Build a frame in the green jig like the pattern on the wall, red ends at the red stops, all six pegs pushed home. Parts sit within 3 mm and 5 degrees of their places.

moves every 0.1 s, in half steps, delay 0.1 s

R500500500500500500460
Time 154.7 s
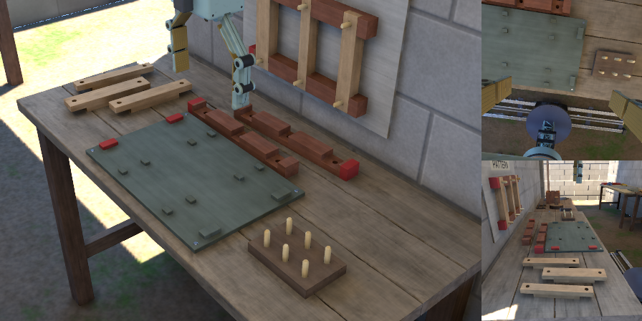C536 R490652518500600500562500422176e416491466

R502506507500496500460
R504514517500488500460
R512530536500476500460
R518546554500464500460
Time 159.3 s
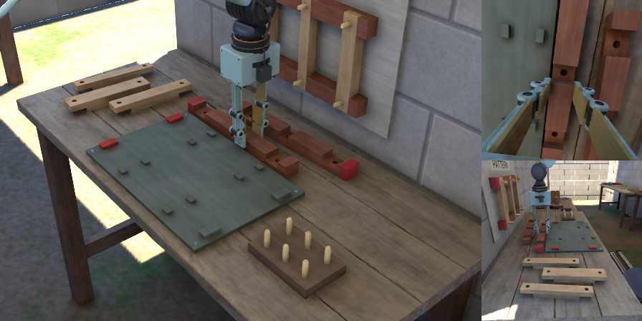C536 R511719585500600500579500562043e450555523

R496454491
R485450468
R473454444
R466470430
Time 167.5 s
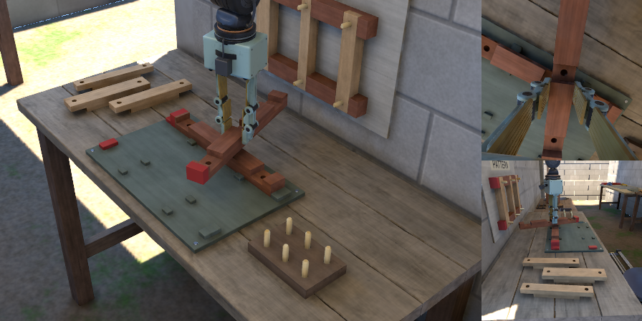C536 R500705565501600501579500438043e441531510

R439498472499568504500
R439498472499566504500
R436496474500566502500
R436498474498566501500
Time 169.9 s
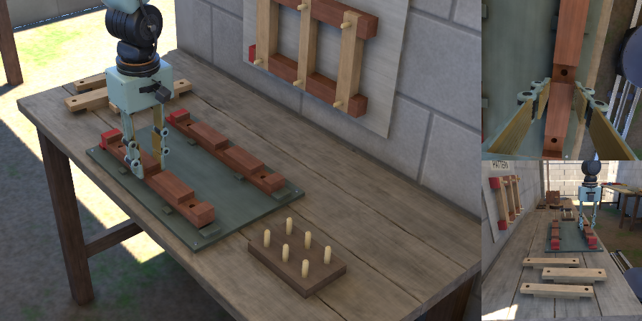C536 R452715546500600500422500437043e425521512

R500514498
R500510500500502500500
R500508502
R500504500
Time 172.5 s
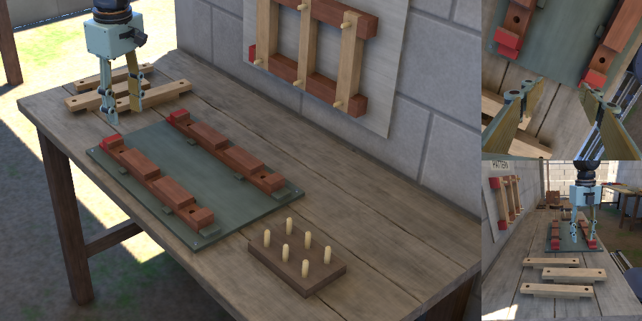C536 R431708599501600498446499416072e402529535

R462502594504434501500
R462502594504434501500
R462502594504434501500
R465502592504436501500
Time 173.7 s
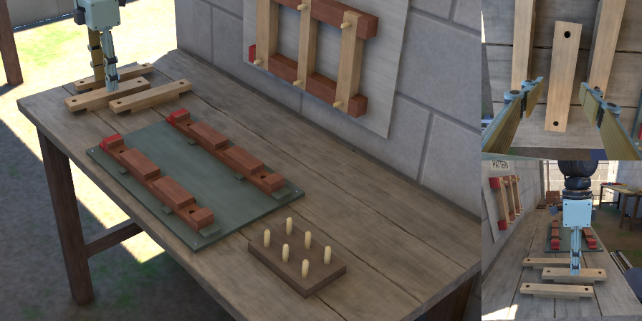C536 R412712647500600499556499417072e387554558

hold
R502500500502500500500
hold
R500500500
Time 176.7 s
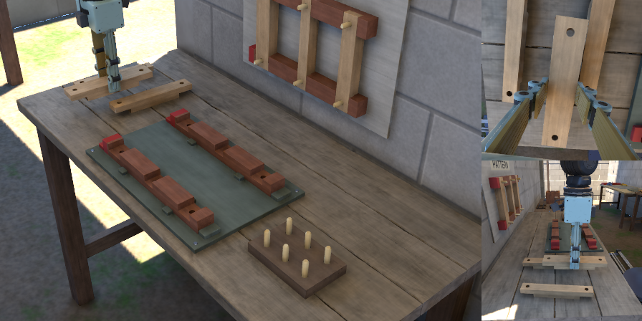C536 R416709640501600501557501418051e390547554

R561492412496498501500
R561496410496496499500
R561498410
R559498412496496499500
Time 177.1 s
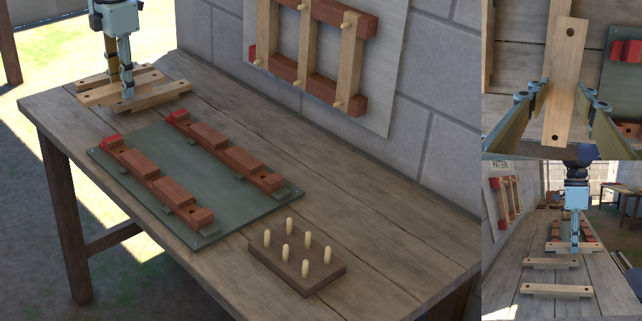C536 R428706622500600501559501419051e398537544

R559500410
R559500410496498499500
R557500413498498500500
R553502418498496501500
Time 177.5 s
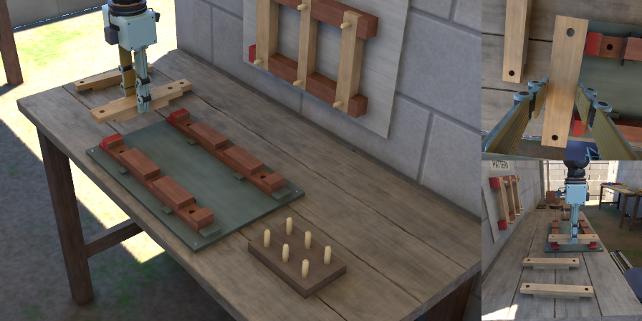C536 R442706601500600501561501420051e409529532

R548506431
R539508444496498499500
R523510465
R512512478
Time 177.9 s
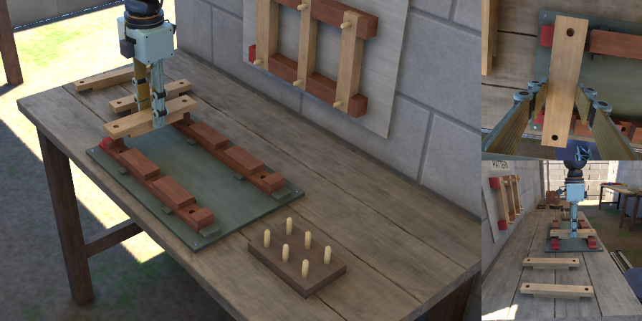C536 R451707588499600501562502422051e415528527

R504508493
hold
hold
R500498500
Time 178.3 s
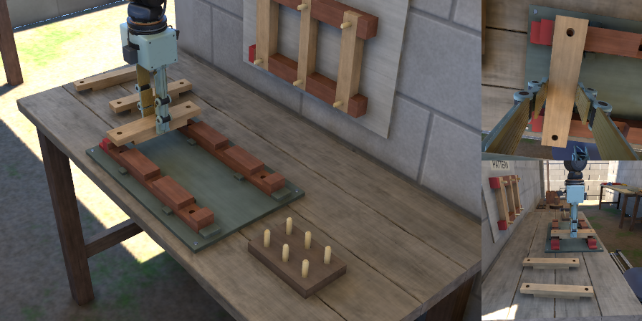C536 R453709585500600500562500422051e416528527

R500500500
R500504500
R500508500
R500510500
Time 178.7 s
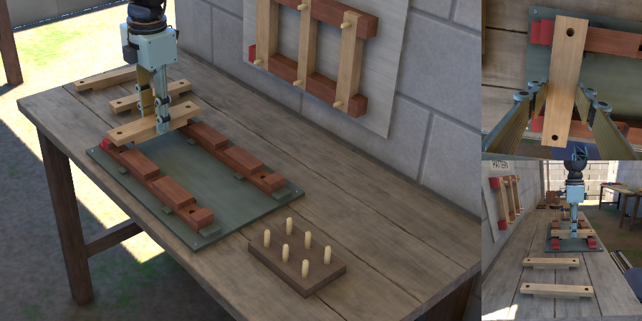C536 R453709586500600500562500422051e416529527

R500508500
R500510500
R500510500
R500510500
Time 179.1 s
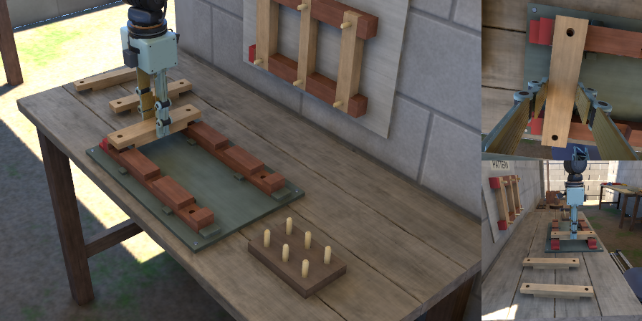C536 R453712585500600500562500422051e417530528

R500510500
R500510500
R500512500
R500510500
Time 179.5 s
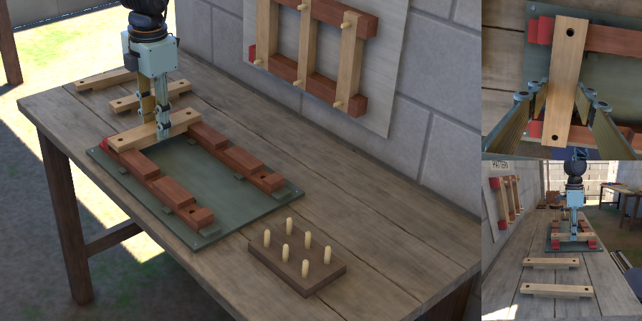C536 R453714586500600500562500422051e418532529

R500510500
R500510500
R500510500
R500510500
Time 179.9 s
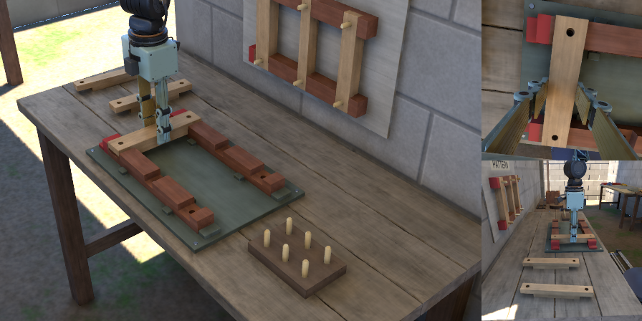C536 R453717585500600500562500422051e418533530

R500510500
R500508500
R500506500
hold
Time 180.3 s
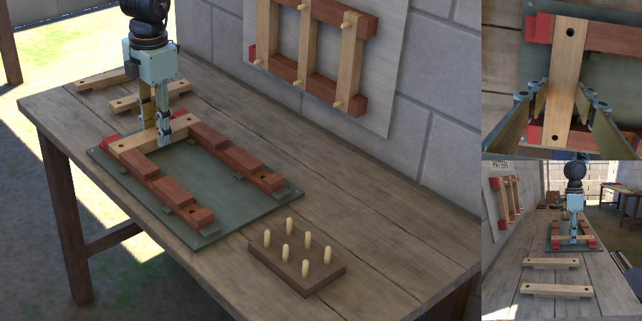C536 R453718585500600500562500422051e419534531

hold
R500506500500500500512
R500504500
R500502500
R500500500
R500492500
R500482500
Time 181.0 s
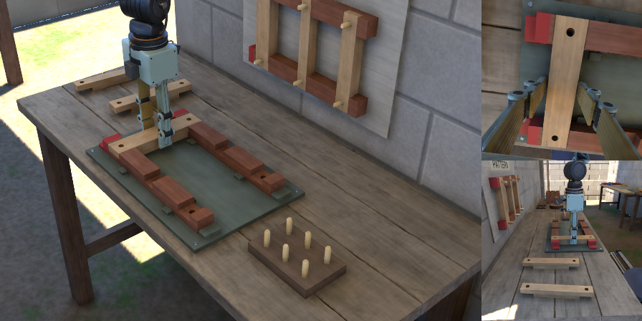C536 R453718585500600500562500422064e419534531

R500472500
R500462502
R496446507
R492432517500502500500
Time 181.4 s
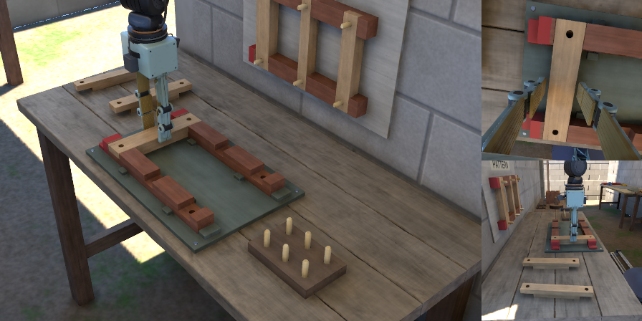C536 R453712586500600500562500422063e416529528

R481430545500506500500
R466444570498508501500
R457470592498510501500
R452490601500510500500
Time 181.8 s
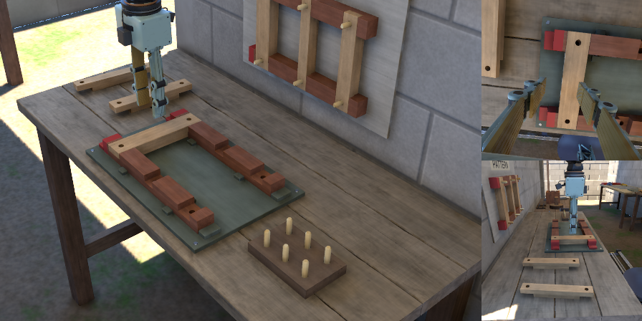C536 R449699594500600500559500419063e411525527

R453502606500508500500
R454504604502506500500
R452502603
R452502603504502501500
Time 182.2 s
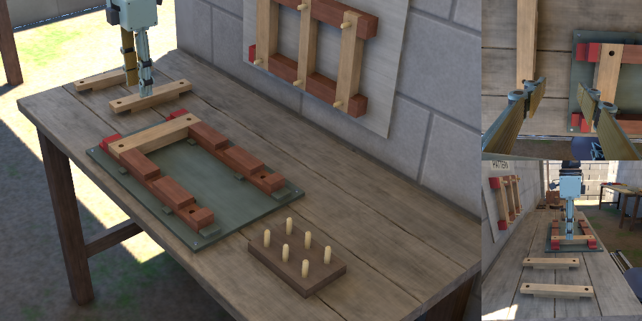C536 R439698615500600498554499416063e403533538

R451504605
R454504604
R452500601
R454502604
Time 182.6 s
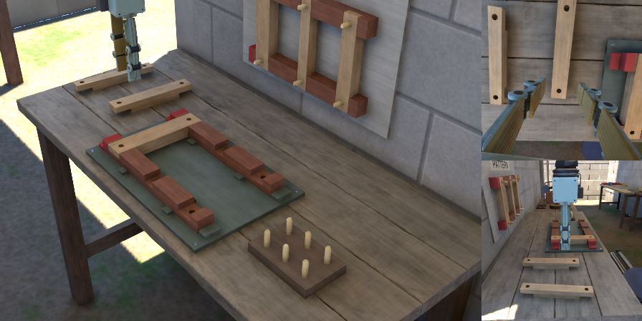C536 R428698640500600498553499415063e395547551

R452506603
R454512602
R455526598
R459542589
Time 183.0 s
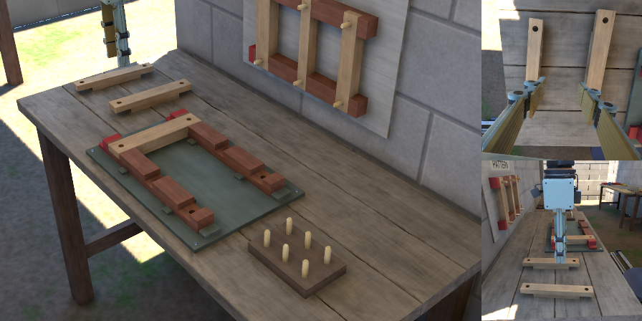C536 R419698658500600498553499415063e390558560

R470554565
R484558539
R493548519
R498534510
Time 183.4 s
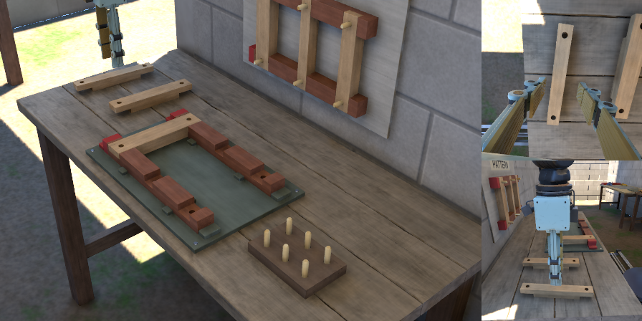C536 R413708672500600498553498415063e387576569

R500516502
hold
hold
hold
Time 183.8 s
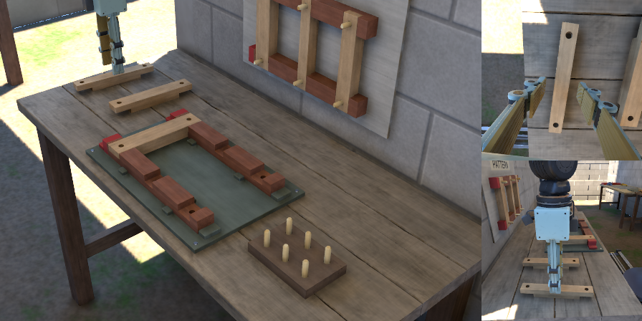C536 R412712673500600500553500415063e387578570

R500512500500500500488
R500524500
R500538500
R500540500
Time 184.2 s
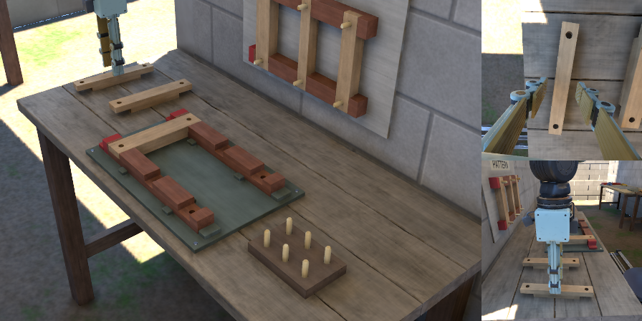C536 R412716674500600500553500415051e387581570

R500534500
R500524500
hold
R500502500
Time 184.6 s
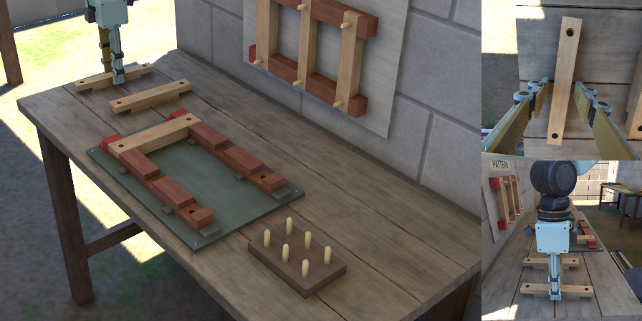C536 R412722674500600500553500415051e387584571

R500500500
hold
R500500500500500500460
R500500500500500500460
R500500500500500500460
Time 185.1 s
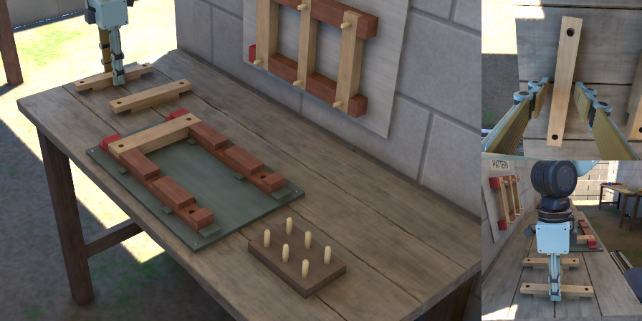C536 R412722674500600500553500415051e387584571

R500500500500500500460
R500500500500500500468
hold
R500498500
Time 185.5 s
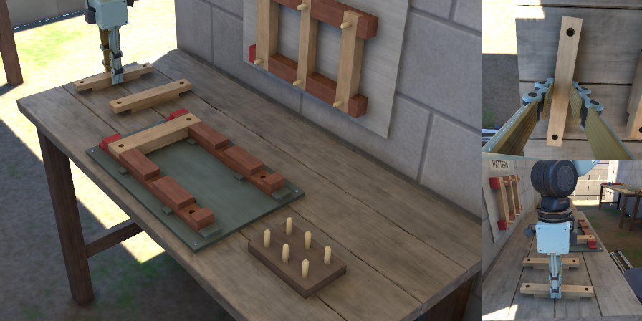C536 R412722674500600500553500415031e387584571

R500490500
R500478500
R503462495
R507448487
R519440464
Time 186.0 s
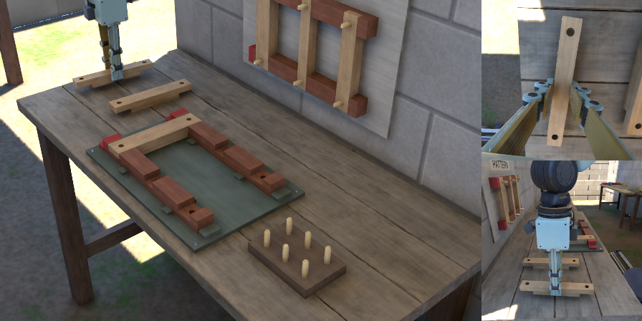C536 R413717673500600500553500415031e387578569

R534440438498498500500
R545456416
R552474408498498501500
R553492404
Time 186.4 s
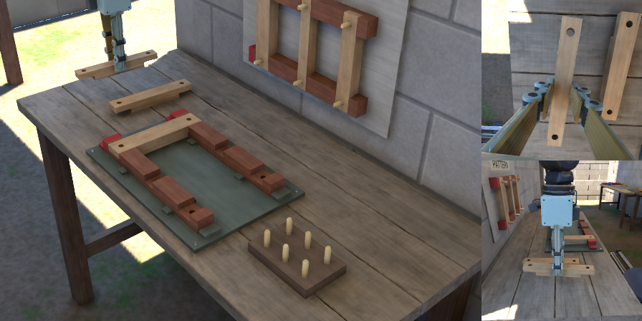C536 R419707662501600502554501416031e390563562

R553496402496498501500
R553498402
R555500402496496501500
R555500402
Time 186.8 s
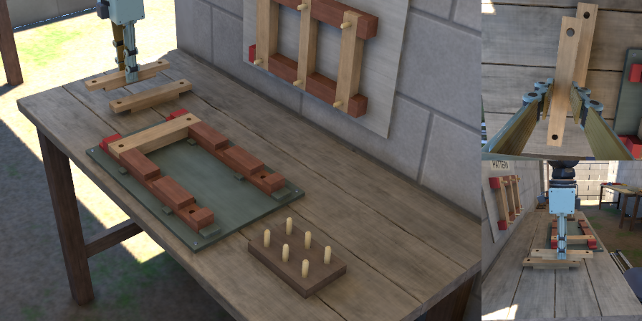C536 R430706641500600502555502417031e398549552

R553500402496498499500
R553498402494498499500
R553498404
R555500404496498501500
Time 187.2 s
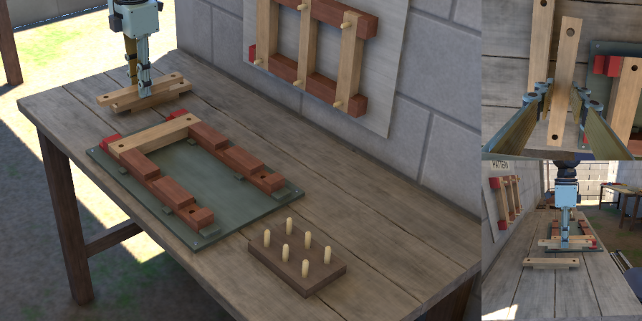C536 R441706621500600502557502418031e406539542

R553500402498496500500
R553498402
R553498402496498499500
R555498404
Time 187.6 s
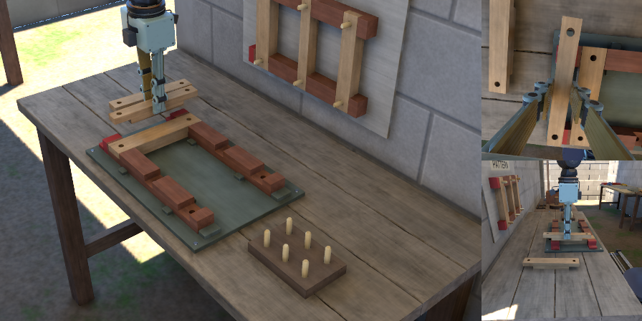C536 R452706600500600502559502419031e414532532

R553500404496496499500
R553500402
R553500404496498499500
R552502406496498501500
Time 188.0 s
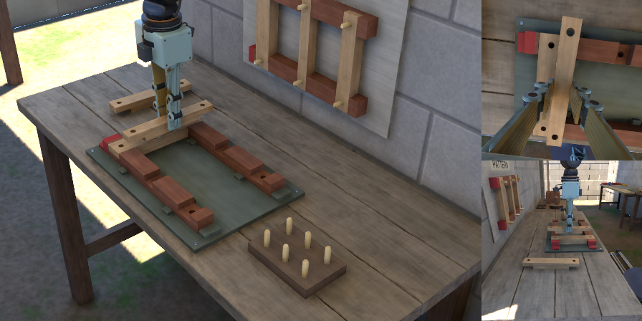C536 R464706577500600502561501421031e424525518

R549502411
R544504422496498499500
R534508438
R522512460
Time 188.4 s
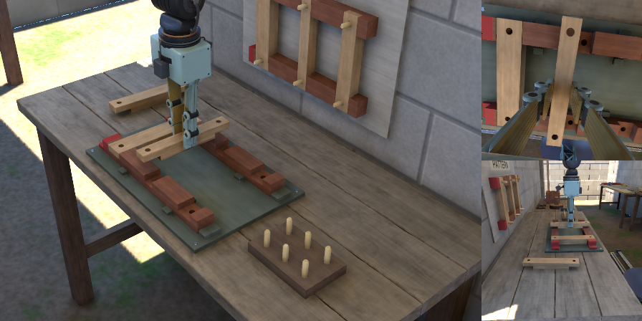C536 R474707559499600501562501422031e432523510

R512512476
R504508491
hold
R500500502
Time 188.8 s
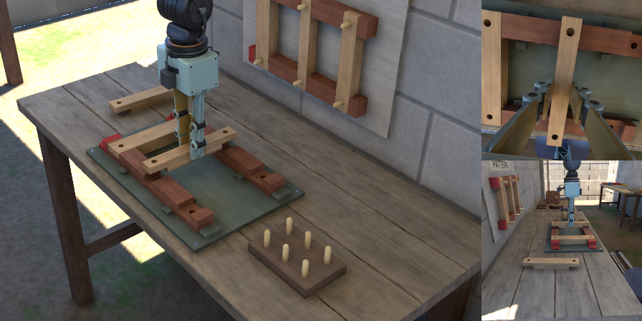C536 R477709555500600500562500422031e434524509

hold
hold
R500504500
R502508500
